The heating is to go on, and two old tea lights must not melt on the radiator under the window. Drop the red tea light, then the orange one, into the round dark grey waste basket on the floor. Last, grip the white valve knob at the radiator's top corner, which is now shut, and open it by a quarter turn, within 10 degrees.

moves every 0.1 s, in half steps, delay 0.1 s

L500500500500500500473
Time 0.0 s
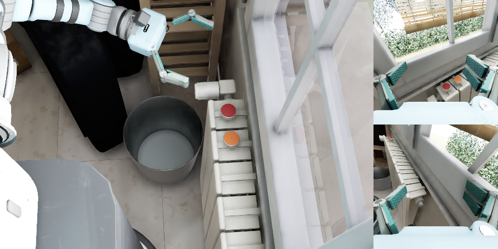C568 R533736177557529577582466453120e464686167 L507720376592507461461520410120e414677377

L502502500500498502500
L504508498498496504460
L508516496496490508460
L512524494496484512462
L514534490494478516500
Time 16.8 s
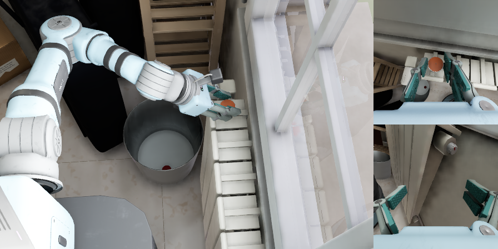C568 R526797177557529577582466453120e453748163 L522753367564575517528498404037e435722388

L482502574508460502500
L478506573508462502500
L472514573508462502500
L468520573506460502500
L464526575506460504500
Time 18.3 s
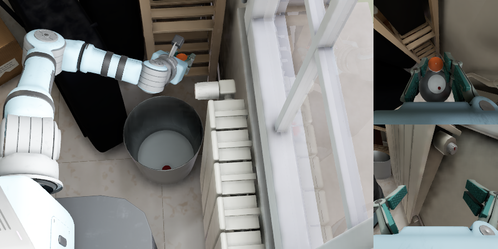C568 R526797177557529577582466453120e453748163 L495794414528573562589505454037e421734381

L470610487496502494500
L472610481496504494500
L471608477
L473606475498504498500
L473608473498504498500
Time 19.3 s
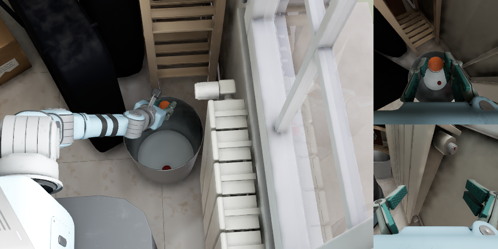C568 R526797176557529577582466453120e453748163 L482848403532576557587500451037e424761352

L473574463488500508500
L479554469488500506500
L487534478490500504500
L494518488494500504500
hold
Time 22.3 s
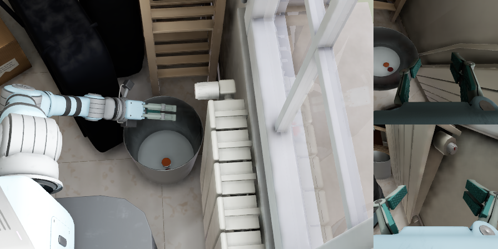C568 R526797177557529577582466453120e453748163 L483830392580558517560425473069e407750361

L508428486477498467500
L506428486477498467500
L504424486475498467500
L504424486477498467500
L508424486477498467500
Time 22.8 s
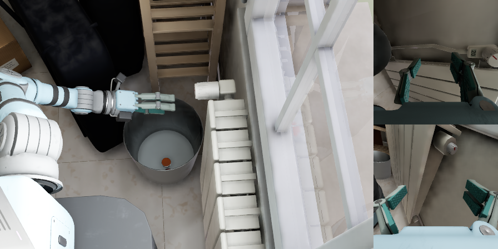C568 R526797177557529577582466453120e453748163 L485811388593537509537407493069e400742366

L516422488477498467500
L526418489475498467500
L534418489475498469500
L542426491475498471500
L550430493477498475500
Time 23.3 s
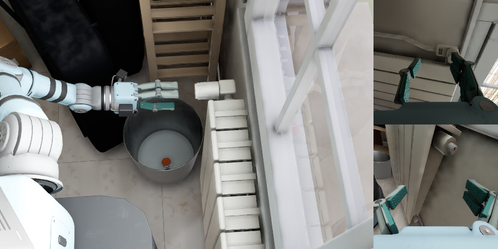C568 R526797177557529577582466453120e453748163 L492789385599510506508402517069e399736371

L552446495484498480500
L552462497488500486500
L544482499494500492500
L536492501
L524498501
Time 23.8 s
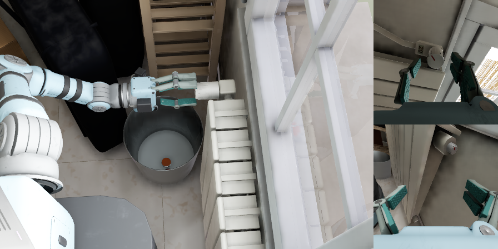C568 R526797177557529577582466453120e453748163 L504780385600500507498403526069e404739372

L514500502
hold
L502500500
hold
L500500500500500500461
hold
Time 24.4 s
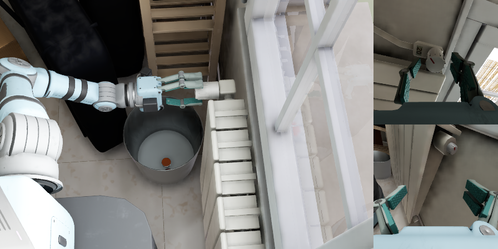C568 R526797176557529577582466453120e453748163 L506780385600500506498403526069e405740372

hold
hold
hold
hold
hold
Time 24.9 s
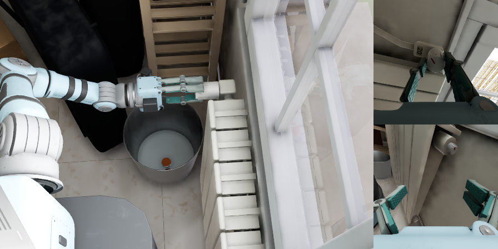C568 R526797177557529577582466453120e453748163 L506780385600500506498403526040e405740372

hold
L500498500524500501500
L500498500552500503500
L500498500578500504500
L500498500596500506500
L500498500604500505500
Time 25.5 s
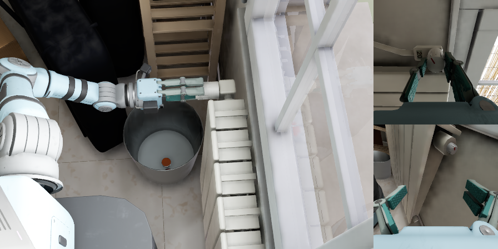C568 R526797177557529577582466453120e453748163 L506780385600500507501402482040e405740372

L500498500602500505500
L500498500606500505500
L500498500598500506500
L500498500582500504500
L500498500558500503500
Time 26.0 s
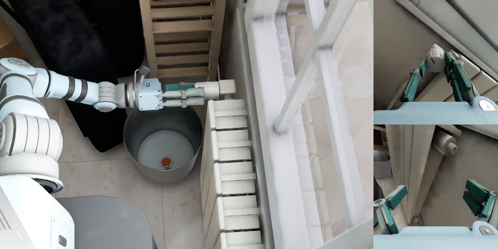C568 R526797177557529577582466453120e453748163 L506780385600500507506449414040e405740371

L500498500532500501500
hold
hold
L500498500500500500520
hold
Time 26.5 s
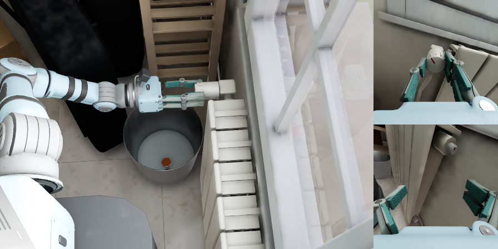C568 R526797177557529577582466453120e453748163 L506780385600500507507474404040e405740371

hold
hold
L498500500500500500504
L490500498
L478500499500500500513
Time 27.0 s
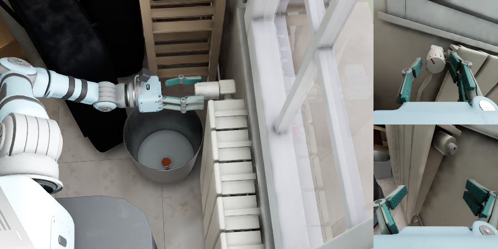C568 R526797177557529577582466453120e453748163 L506780385600500507507474404064e405739372

L458504497
L444510497500500498522
L436518496
L440522496500500500516
L454522497
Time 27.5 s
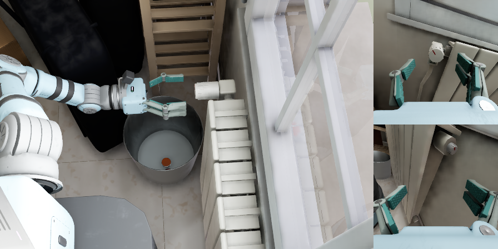C568 R526797177557529577582466453120e453748163 L493783384600500507507474404096e398736370

L474516499
L486508500
hold
L500500500
hold
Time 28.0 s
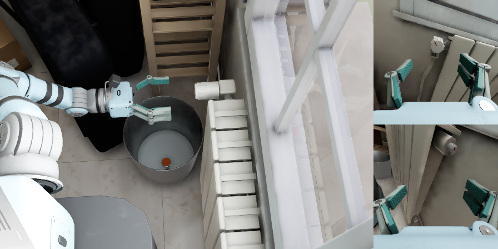C568 R526797177557529577582466453120e453748163 L487786384600500507507474404100e397737369

hold
hold
hold
hold
hold
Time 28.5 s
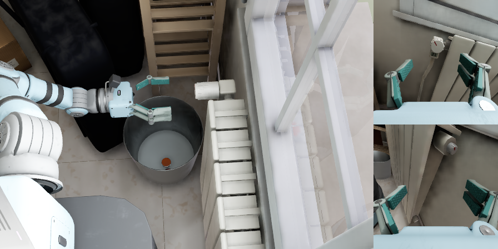C568 R526797176557529577582466453120e453748163 L488786384600500507507474404101e397737369

hold
hold
hold
hold
hold
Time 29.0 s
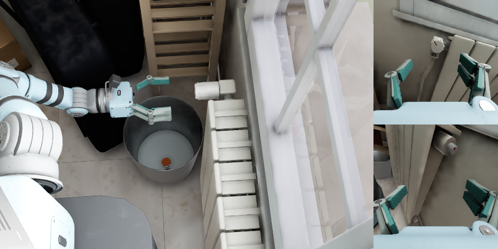C568 R526797176557529577582466453120e453748163 L488786384600500507507474404101e397737369

hold
hold
hold
hold
hold
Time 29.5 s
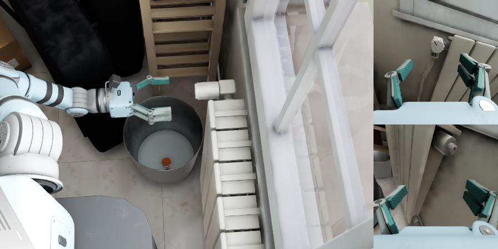C568 R526797177557529577582466453120e453748163 L488786384600500507507474404101e397737369

done
